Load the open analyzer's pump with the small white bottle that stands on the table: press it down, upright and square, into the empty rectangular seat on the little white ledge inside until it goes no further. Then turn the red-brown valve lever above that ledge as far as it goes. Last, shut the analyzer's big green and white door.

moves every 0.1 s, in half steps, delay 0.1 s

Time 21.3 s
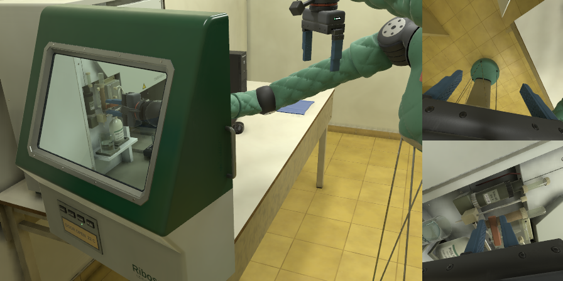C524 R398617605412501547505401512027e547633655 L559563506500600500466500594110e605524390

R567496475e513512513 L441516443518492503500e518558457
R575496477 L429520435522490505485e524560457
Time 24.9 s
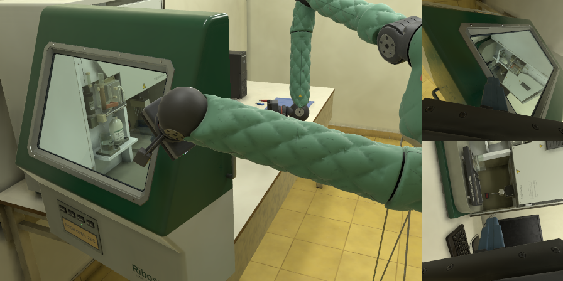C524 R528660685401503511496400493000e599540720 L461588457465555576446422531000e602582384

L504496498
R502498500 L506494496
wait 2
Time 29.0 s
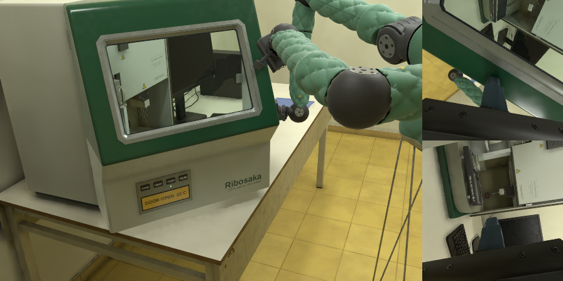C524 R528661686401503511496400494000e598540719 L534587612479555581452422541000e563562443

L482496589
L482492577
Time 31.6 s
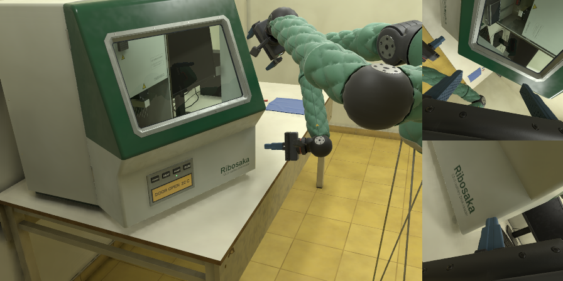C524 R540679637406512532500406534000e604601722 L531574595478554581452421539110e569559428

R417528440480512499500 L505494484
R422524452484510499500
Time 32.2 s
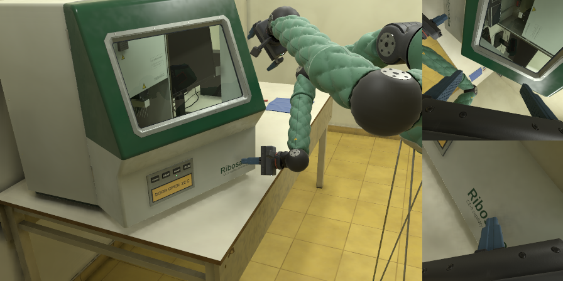C524 R517687625410518539504413549000e602624712 L531573591478554581452422540110e571559424

R492496506
R498496502
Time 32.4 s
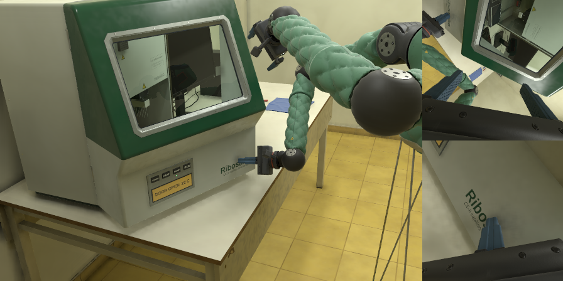C524 R514687626410518539504413549000e601624712 L531573591478554581452422540110e571559424

L502498498
hold
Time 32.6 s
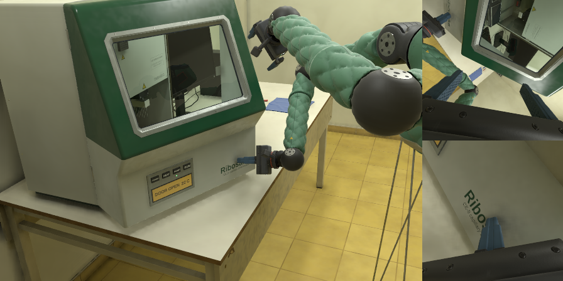C524 R514687627410518539504413549000e601623713 L531573591478554581452422540110e571559424

R502496502
R499496514
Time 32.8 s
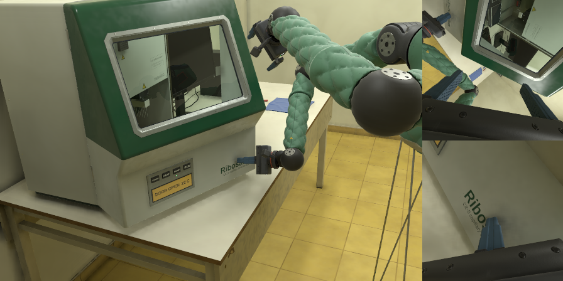C524 R514687627410518539504413549000e601623713 L531573591478554581452422540110e571559424

R493496530
R486496551
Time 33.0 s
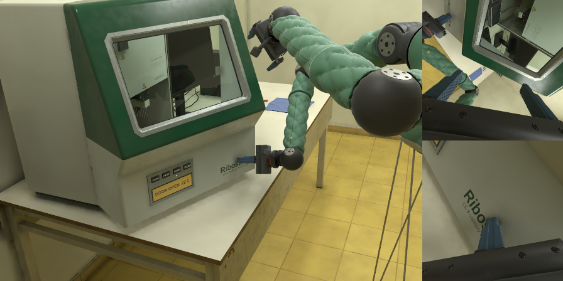C524 R513687628410518539504413549000e601622713 L531573591478554581452422540110e571559424

R479496565
R472496579
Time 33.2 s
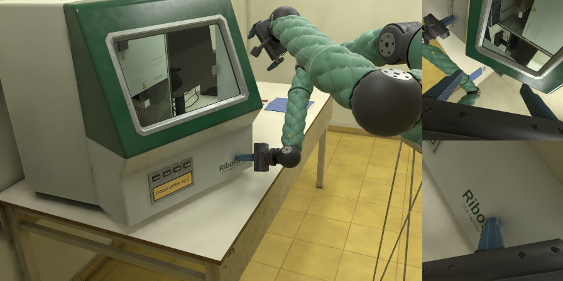C524 R511687634410518539504413549000e601618715 L531573591478554581452422540110e571559424

R466496589
R458496596
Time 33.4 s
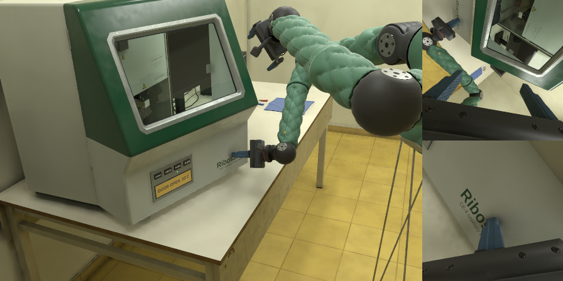C524 R508687643410518539504413549000e602611718 L531573591478554581452422540110e571559424

R451496600500498500500
R447494598
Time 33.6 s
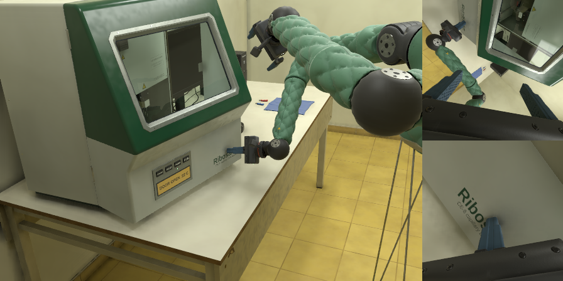C524 R503687653409518539504413549000e601603720 L531573591478554581452422540110e571559424

R446494594500498500500
R448496580500498500500
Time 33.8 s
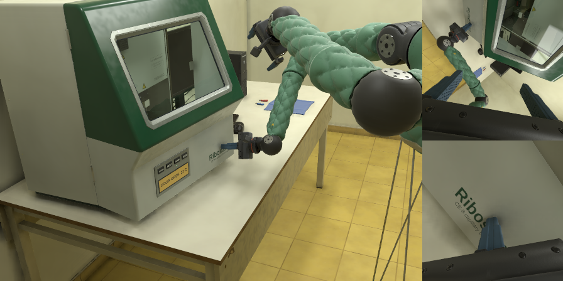C524 R497687663409518538503413549000e601596722 L531573591478554581452422540110e571559424

R451496570500496500500
R457494558
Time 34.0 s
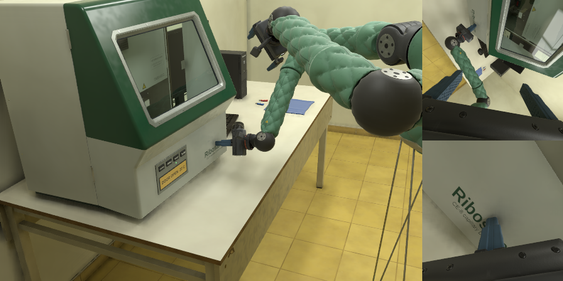C524 R491687672409518537503413549000e601591722 L531573591478554581452422540110e571559424

R462494550500498500500
R466494540500498500500
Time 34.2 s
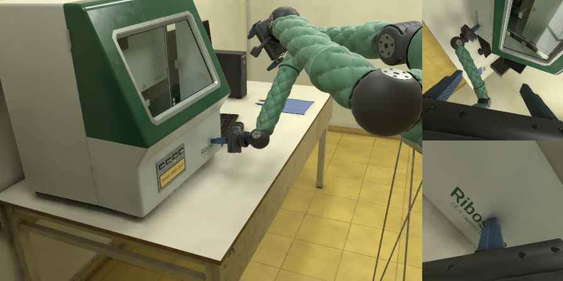C524 R486687678408518536502413550000e601589723 L531573591478554581452422540110e571559424

R472496533
R481496523
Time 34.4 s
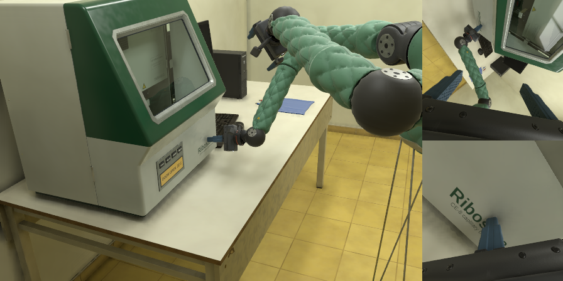C524 R483687682408518535502413550000e601588723 L531573591478554581452422540110e571559424

R489496516
R496496506
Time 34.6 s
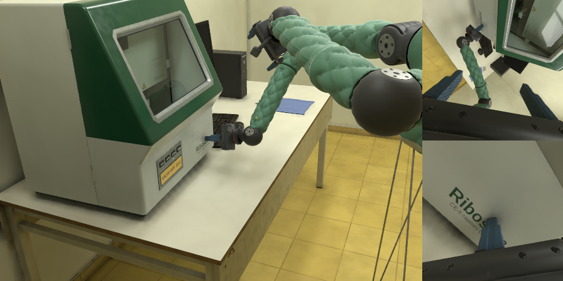C524 R480687684408518535502413550000e600587723 L531573591478554581452422540110e571559424

hold
hold
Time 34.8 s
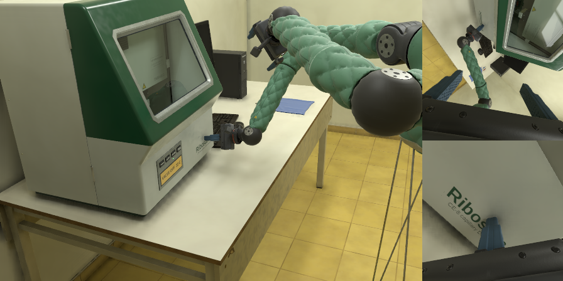C524 R480687684408518535502413550000e600587723 L531573591478554581452422540110e571559424

R524494491
R549492482500498500540
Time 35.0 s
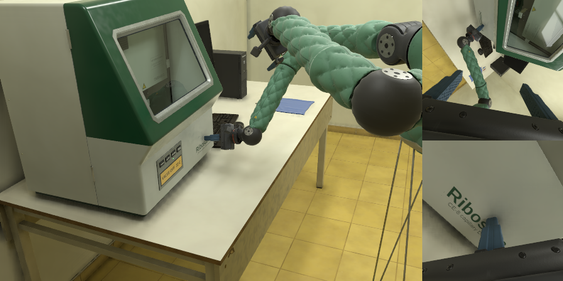C524 R480687684408518535502413550000e600587723 L531573591478554581452422540110e571559424

R573488471500498500540
R586484466502500502540
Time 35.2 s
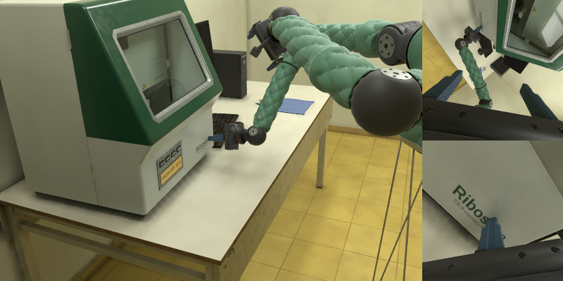C524 R486686682408518534501413550000e601585723 L531573591478554581452422540110e571559424

R586484466500500502540
R573486469500500500540
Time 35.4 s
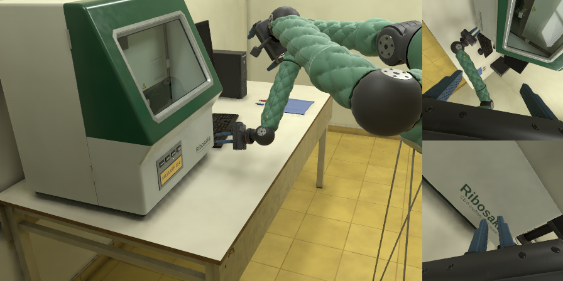C524 R495685678408518534502413549030e601581724 L531573591478554581452422540110e571559424

R553488478500500500540
R537492486500500500540
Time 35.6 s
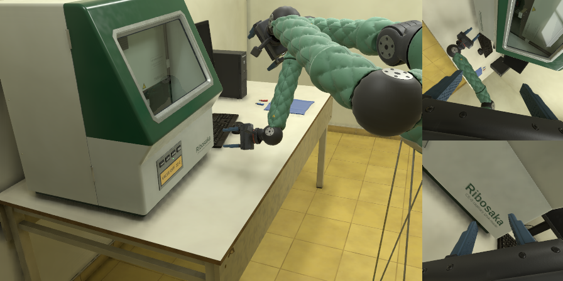C524 R502684676408518534501413550069e601578724 L531573591478554581452422540110e571559424

R520496495500500500531
R508496498
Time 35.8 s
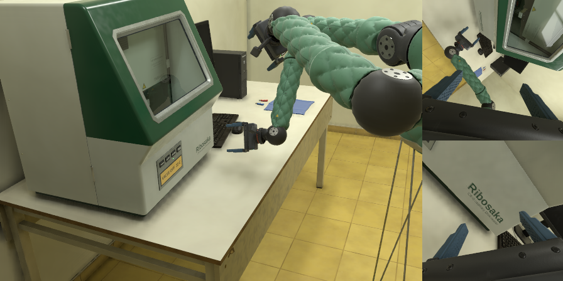C524 R505684675408518534501413550108e601577724 L531573591478554581452422540110e571559424

hold
hold
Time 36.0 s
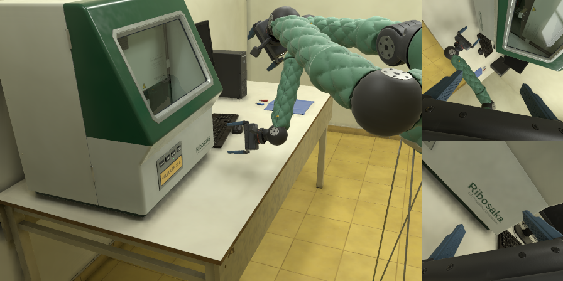C524 R505684675408518534501413550110e601576724 L531573591478554581452422540110e571559424

hold
hold
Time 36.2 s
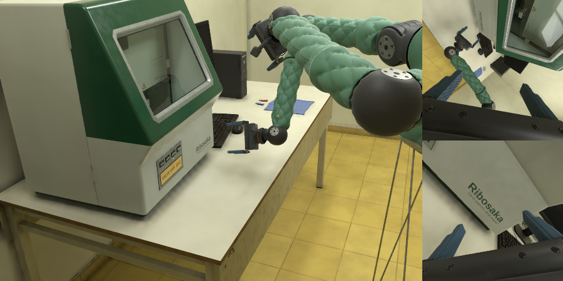C524 R505684675408518534501413550110e601576724 L531573591478554581452422540110e571559424

hold
hold
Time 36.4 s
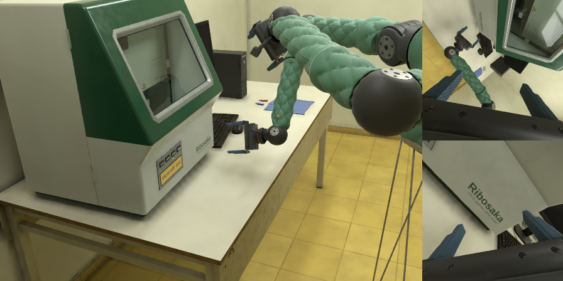C524 R505684675408518534501413550110e601576724 L531573591478554581452422540110e571559424

hold
hold
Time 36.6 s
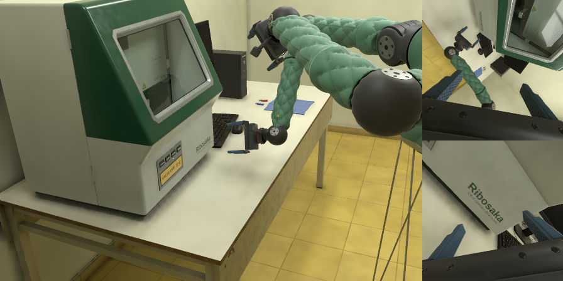C524 R505684675408518534501413550110e601576724 L531573591478554581452422540110e571559424

done
